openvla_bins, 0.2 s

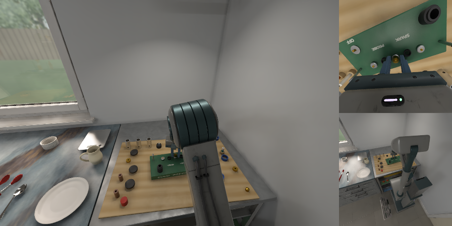R 36 244 744, 0 87 49, -99 -5 9, 25. Base. Camera 1540, 0 -88 -48

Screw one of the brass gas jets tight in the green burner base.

128 128 128 129 50 83 58 128 128 128
